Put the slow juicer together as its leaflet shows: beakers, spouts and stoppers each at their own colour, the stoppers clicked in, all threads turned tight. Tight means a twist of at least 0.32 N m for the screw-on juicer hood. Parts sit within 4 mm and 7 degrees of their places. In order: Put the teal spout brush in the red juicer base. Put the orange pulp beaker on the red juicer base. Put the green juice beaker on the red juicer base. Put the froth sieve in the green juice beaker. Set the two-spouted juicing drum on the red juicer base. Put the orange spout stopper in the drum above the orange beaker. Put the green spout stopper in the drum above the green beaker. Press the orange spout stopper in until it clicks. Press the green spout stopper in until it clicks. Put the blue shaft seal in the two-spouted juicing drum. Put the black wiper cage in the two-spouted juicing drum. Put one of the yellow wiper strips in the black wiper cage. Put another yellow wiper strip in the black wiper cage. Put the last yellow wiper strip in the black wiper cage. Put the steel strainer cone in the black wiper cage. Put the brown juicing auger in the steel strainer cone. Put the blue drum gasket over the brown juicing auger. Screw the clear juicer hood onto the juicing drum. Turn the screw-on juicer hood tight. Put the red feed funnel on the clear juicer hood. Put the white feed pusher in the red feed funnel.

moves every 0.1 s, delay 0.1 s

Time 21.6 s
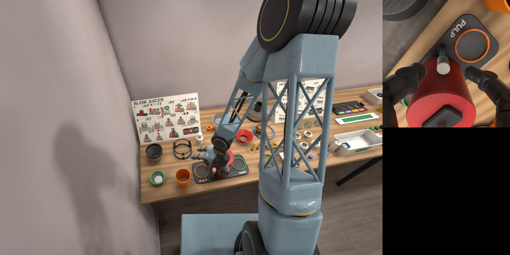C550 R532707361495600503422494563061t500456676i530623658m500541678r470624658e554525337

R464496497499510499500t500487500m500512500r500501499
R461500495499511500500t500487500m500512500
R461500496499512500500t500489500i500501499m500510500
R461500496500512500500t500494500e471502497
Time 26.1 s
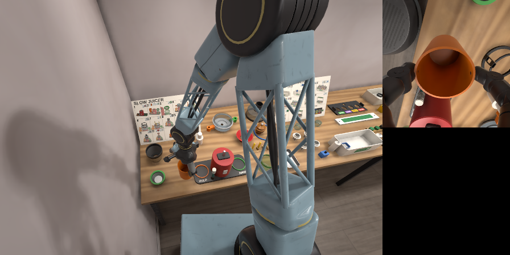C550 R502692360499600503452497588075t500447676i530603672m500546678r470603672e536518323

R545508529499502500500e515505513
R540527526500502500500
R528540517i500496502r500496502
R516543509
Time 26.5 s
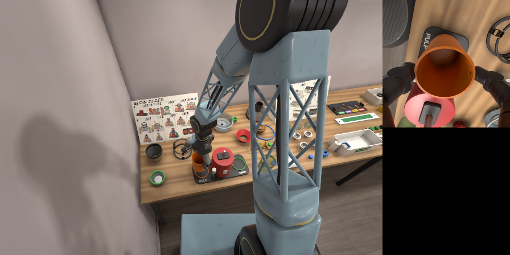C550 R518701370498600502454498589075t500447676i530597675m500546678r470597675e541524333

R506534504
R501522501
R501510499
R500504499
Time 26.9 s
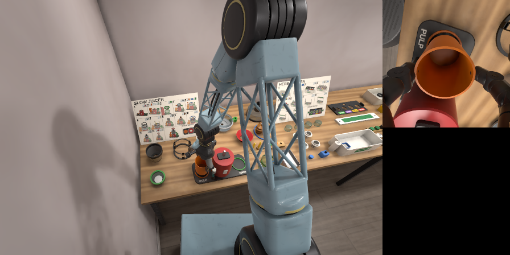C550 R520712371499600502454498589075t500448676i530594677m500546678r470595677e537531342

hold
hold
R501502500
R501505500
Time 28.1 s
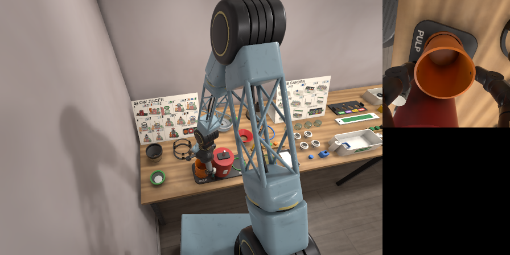C550 R520718371499600504454496589075t500447676i530594677m500546678r470595677e532536346

Rt500504500m500494500
Rt500499500m500501500
hold
Rt500499500
Rm500501500
Rt500497501m500502500
R500498499m500503500
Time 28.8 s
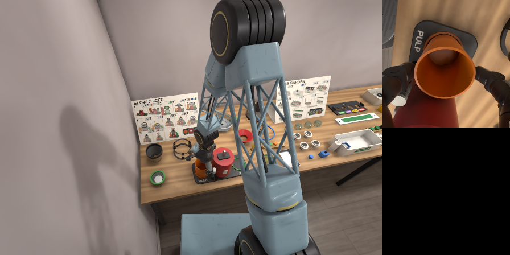C550 R520718371499600504455496589080t500445676i530594677m500549678r470595677e532536346

R500489499m500502500
R501478500500499500500t500494500i500514493m500504500r500514493
R507469501t500492500i500517491m500507500r500517491
R514465501t500491499i500517490m500509500r500517490
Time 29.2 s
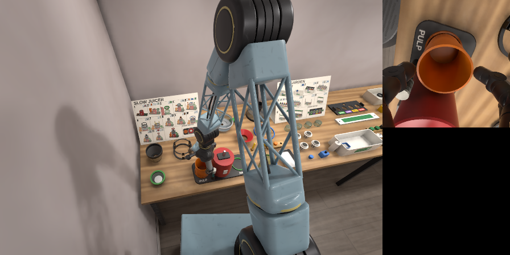C550 R521711371499600504454496589088t500441677i530601674m500552678r470601674e537529339

R524470502i500514490r500514490
R534478503i500513490r500512491
R541486504499500500500t500499500i500511491r500511491
R543489504t500502500
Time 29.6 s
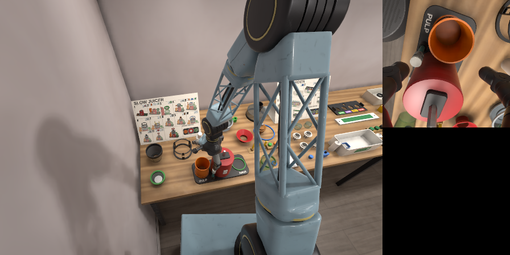C550 R532700372499600504454496589104t500433676i530619661m500560678r470620661e552522332

R543491504
R542492503499499500500t500503500r500503497
R543494504t500503500i500501499
R543495504t500503500r500504496
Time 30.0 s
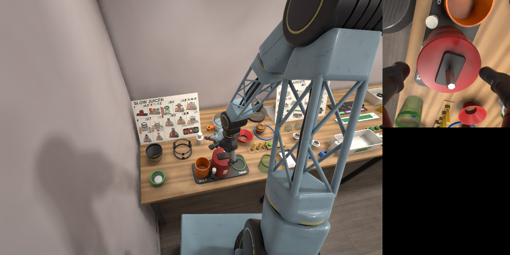C550 R551696374498600503453497588101t500435676i530624657m500560678r470622660e566520328

R543497504
R543499504
R544502503500499499500r500504496
R543504503
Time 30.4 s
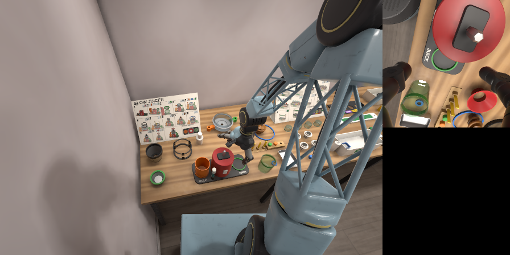C550 R569695376498600503453497588099t500437676i530625657m500560678r470622659e579521326

R543505504r500503497
R543507504499500500500
R542508503
R542510503
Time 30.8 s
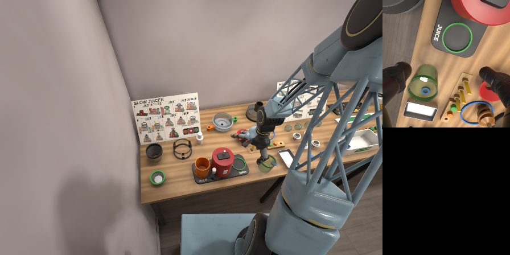C550 R588698378498600502452497588099t500437676i530625657m500560678r470621660e591524327

R542510504500499499500
R541511503r500503497
R540511503
R536511503
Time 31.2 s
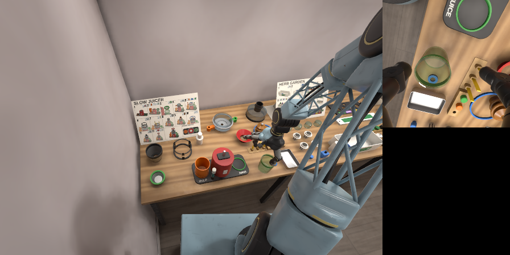C550 R606702380499600502451498587099t500437676i530625657m500560678r470621661e603530328

R525511503r500503497
R513511501
R505507500
Rr500503497
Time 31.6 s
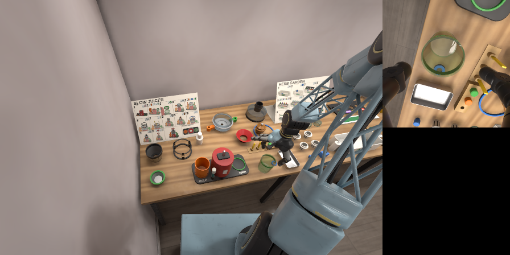C550 R615707381499600502451498587099t500437676i530625657m500560678r470619662e608534329

hold
Rr500503497
Rr500507494
Rr500507494
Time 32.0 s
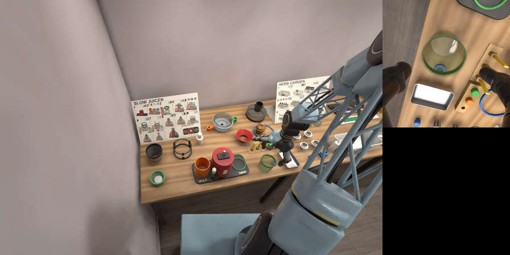C550 R616707381499600502451498587099t500437676i530625657m500560678r470618663e608534330

R499505499r500508493
R499514498r500503497
R500523498
R500528499
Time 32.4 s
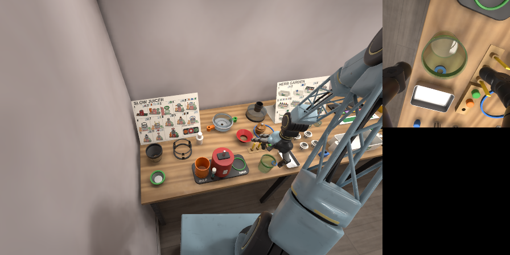C550 R615711380499600502451498587099t500437676i530625657m500560678r470625657e609537334

R500525499
R500517500
R500509500
hold
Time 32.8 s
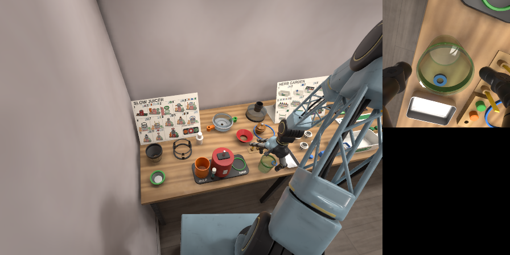C550 R616721380499600502451498587099t500437676i530625657m500560678r470625657e610543339

hold
R500500499
hold
R500500500t500503500m500497500
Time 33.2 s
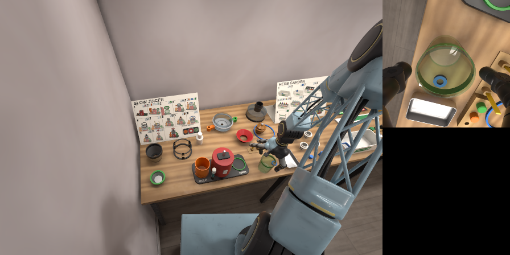C550 R616721380499600502451498587099t500437676i530625657m500560678r470625657e610543339

Rt500505500m500495500
R500500500500501500500
Rm500495500
Rt500502500m500495500
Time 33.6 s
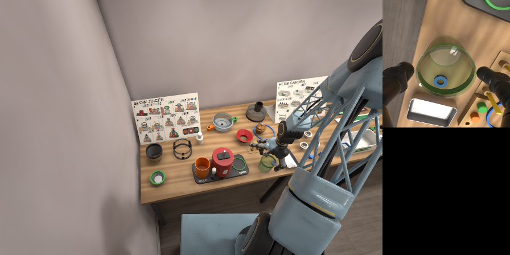C550 R616721380499600502452498588090t500441676i530625657m500555678r470625657e610543340

Rt500502500m500495500
Rt500503500m500495500
Rt500503500m500495500
Rt500503500m500495500
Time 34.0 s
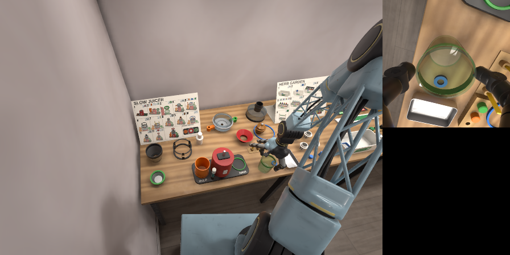C550 R616721380499600502452498588083t500443676i530625657m500550678r470625657e610543340

Rt500504500m500495500
Rt500505500m500499500
Rt500502500m500496500
Rt500507500i500495504m500488499r500495504
Rt500512499i500493506m500479497r500493506
R500495500t500514499i500493506m500478496r500493506
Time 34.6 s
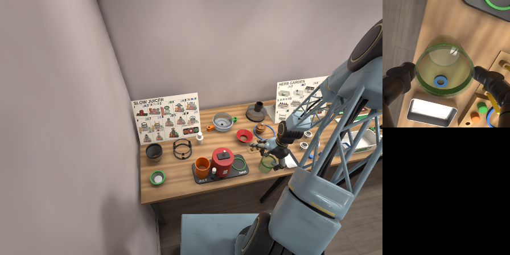C550 R616721380499600502452498588077t500446676i530621660m500546678r470621660e610543340

R500486500500499500500t500516498i500492506m500477495r500492506
R500474500i500492506r500492506
R500463500i500492505m500478496r500492506
R495455500i500492505r500492505
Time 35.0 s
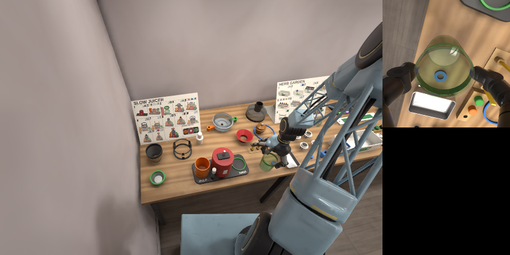C550 R616711380499600502451498587076t500447676i530612667m500546678r470612667e608536332

R487450501i500492505m500477496r500492505e487469465
R475454503i500492505r500492505
R461464504500501501500i500492505r500492505
R450480505499502501500i500491504r500493504
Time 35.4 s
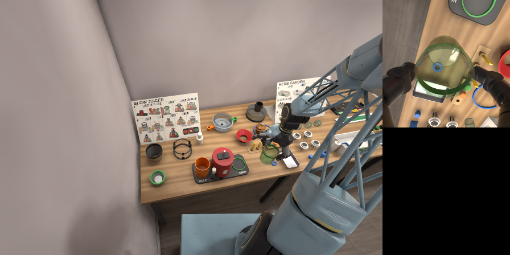C550 R605692381499600503451497587076t500447676i530602673m500546678r470602673e599523320

R445496506499502500500
R447513506i500495502r500498500
R453527505500501501500
R465536504r500498500
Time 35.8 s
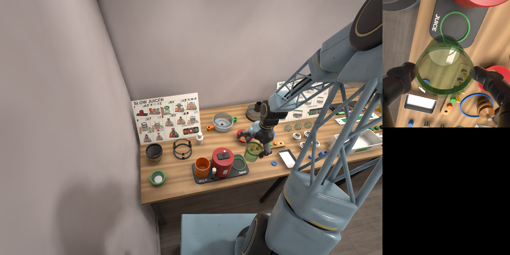C550 R583696383499600502454498589076t500447676i530595676m500546678r470598675e587524328

R479540502r500497501
R490535500
R496524500
R499513500
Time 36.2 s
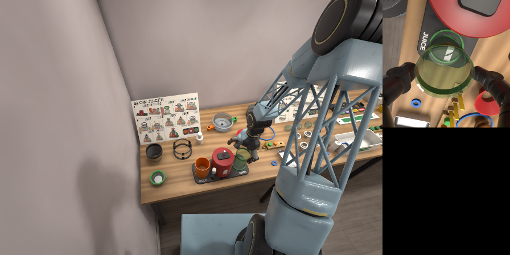C550 R577711383499600501454498589076t500447676i530595676m500546678r470595676e583533342

hold
hold
hold
hold
